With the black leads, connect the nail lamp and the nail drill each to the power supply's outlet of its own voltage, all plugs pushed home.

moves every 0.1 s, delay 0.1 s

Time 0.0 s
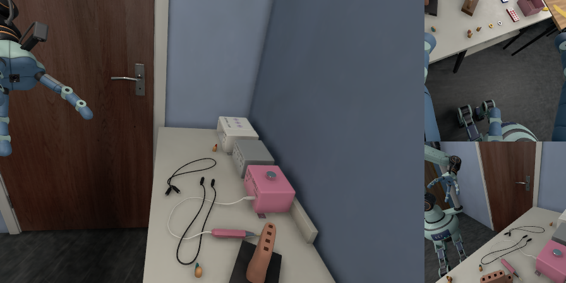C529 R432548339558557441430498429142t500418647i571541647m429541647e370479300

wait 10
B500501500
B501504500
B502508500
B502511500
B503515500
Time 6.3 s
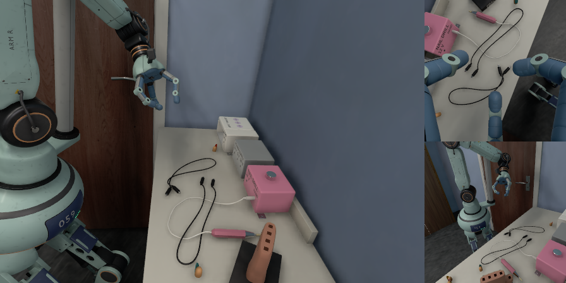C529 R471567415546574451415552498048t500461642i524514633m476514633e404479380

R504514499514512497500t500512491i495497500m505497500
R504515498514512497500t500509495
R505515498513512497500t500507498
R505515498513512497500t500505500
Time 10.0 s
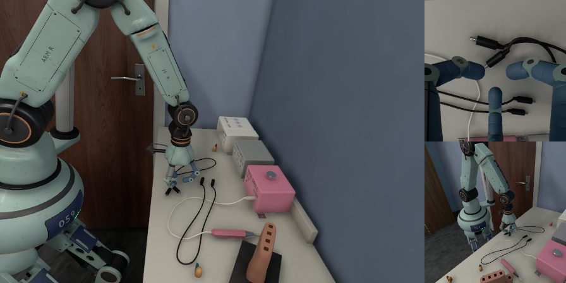C529 R486630411500600500547500588029t500478633i519511633m481511633e443495394

R501521503500507500500
R500519502
R500514501500502499500
R500506500
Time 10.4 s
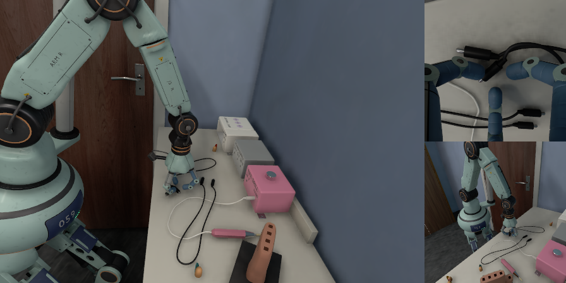C529 R486638412500600500554500584029t500478633i519511633m481511633e449499396

R500502500500500500500
hold
hold
Rt500504500i496497500m504497500
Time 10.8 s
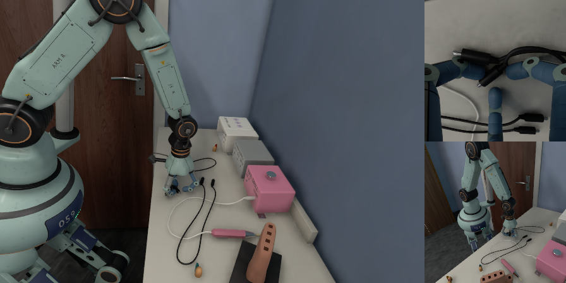C529 R486639412500600500554500584029t500478633i519511633m481511633e450500396

R501500501
R504500502500498500500t500504500i496498500m504498500
R507499502500496500500t500501499i497498498m503499498
R509499502500494500500t500502498i496498497m503498497
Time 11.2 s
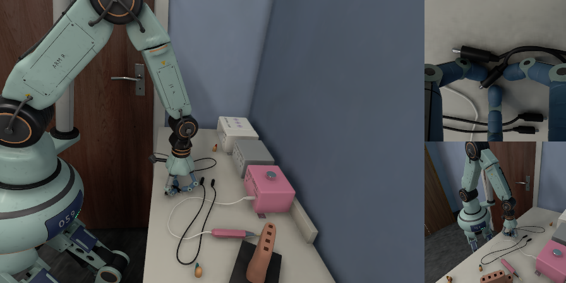C529 R487639412500600500552500585021t500482633i516509633m484509633e450500396

R511499502500493500500t500501499i498499498m502499498
R512500503500493500500t500502499i498499499m502499499
R511501503500494500500
R510501503500495500500
